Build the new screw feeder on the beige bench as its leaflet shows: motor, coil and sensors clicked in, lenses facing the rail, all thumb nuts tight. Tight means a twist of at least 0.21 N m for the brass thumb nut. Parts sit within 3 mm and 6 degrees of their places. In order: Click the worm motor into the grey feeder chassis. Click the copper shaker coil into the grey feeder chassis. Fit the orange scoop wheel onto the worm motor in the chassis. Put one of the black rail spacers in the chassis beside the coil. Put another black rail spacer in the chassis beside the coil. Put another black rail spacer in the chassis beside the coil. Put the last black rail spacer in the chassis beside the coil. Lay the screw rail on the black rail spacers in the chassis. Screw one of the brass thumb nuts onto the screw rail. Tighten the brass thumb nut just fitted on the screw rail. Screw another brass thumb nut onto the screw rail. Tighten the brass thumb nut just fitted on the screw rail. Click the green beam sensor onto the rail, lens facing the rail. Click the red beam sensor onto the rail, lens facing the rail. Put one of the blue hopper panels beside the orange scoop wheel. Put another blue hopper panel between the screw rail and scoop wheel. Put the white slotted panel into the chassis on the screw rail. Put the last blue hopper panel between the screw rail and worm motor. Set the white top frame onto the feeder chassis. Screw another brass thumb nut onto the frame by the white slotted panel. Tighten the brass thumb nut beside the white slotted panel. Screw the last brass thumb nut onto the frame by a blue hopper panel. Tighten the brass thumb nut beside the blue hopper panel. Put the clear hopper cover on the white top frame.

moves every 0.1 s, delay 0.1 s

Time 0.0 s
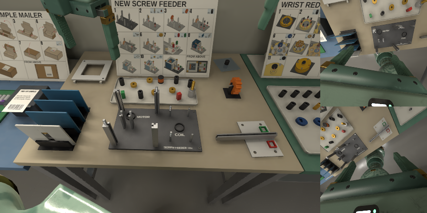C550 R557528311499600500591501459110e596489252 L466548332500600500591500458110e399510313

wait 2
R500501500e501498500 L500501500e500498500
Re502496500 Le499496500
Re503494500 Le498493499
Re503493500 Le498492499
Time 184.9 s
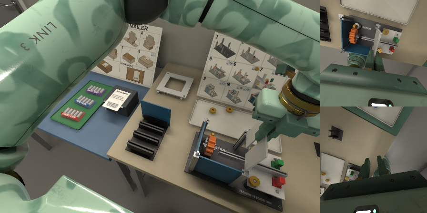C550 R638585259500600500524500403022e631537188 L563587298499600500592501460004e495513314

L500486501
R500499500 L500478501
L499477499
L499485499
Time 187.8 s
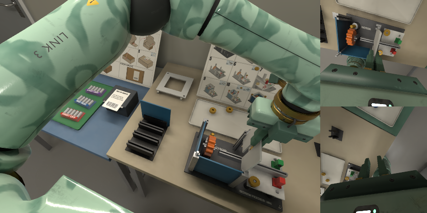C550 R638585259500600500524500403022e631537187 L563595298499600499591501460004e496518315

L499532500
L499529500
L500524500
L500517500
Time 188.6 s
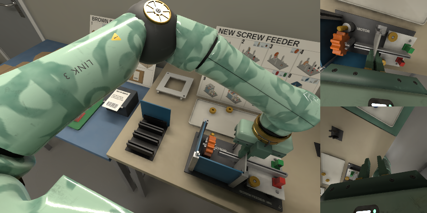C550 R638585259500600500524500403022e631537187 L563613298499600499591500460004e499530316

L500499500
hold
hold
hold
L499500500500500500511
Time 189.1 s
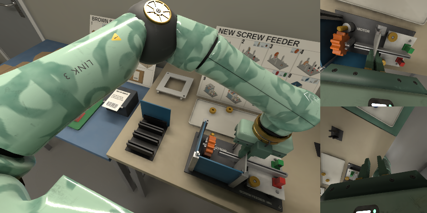C550 R638585259500600500524500403022e631537187 L563613298499600499591501460004e499530316

hold
hold
L500494499
L500488499
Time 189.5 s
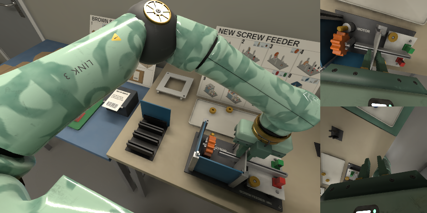C550 R638585259500600500524500403022e631537187 L563612298499600499591501460015e499530316

L499479500
L499471500
L500471500
L500476499
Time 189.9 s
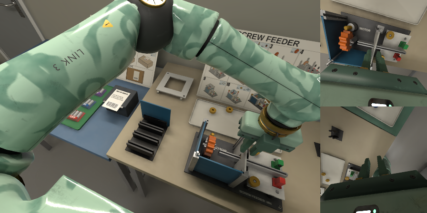C550 R638585259500600500524500403022e631537187 L563602298499600499592500460015e497523316

L499486499
L500494499
hold
L500499500
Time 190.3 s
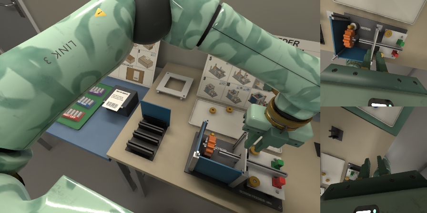C550 R638585259500600500524500403022e631537187 L563599298499600499591501460015e497521316

hold
B502498500
B506493500
B512487501
B517482501
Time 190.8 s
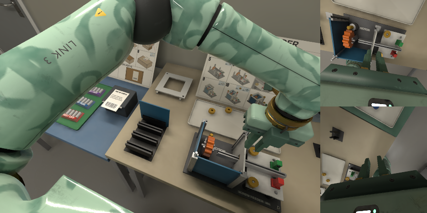C550 R639584259500600500524500403022e632537188 L563598298499600499591500460015e498521316

B521478501
B524475502
B526473502
B526473502
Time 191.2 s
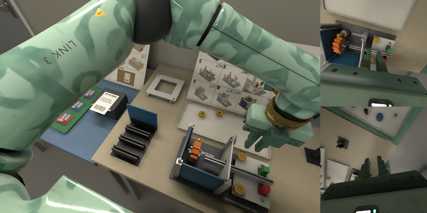C550 R638585259500600500524500403022e631537187 L563598298499600499591501460015e497521316

B524475501
B521478501
B517482501
B512488501
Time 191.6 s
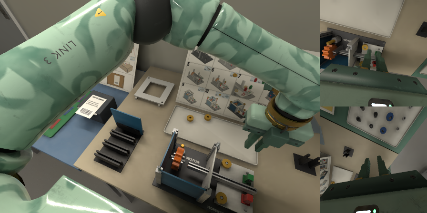C550 R638585259500600500524500403022e630537187 L563599298499600499591501460015e495521315

B506494500
hold
hold
hold
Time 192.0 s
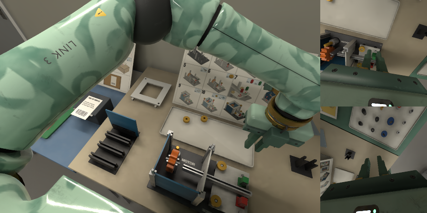C550 R638585259500600500524500403022e631537187 L563599298499600499591501460015e497521316

hold
L492496503500502500500
L480492507500505500503
L465493513500511500500
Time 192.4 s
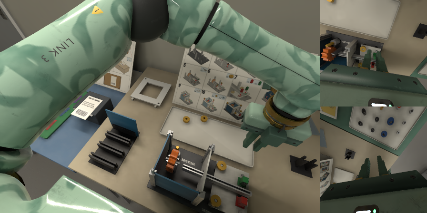C550 R638585259500600500524500403022e631537188 L559597299499600499590501457018e493520318

L452498517500517500500
L444502521500523500500
L440504522500527501500
L438505522500531501500
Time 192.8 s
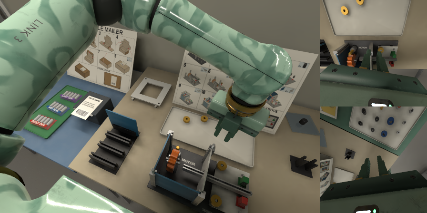C550 R638585259500600500524500403022e631537187 L538597307500600499573500431018e473519330

L438506522500534501503
L438506522500536501500
L438507522500536501500
L438507522500536501500
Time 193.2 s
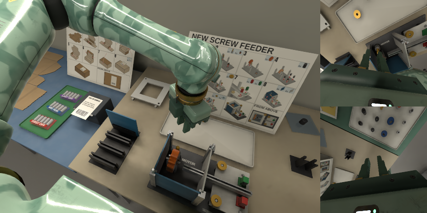C550 R638585259500600500524500403022e631537187 L516599316500600500537500407021e453524335

L437506521500535502500
L437506521500533502500
L438506521499531501500
L440506521499527501500
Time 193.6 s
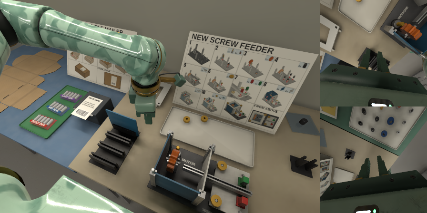C550 R638585259500600500524500403022e631537187 L488602326501600499483499401021e417533332

L444506520500523501500
L456505515500516501500
L468503511500510501500
L483501506
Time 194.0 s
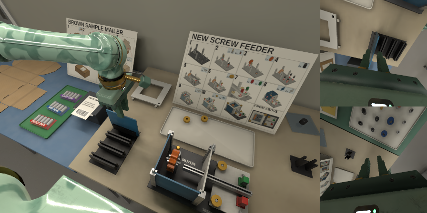C550 R638585259500600500524500403022e631537187 L470604333501600499460499409021e400537322

hold
L499500500
hold
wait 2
L501500500
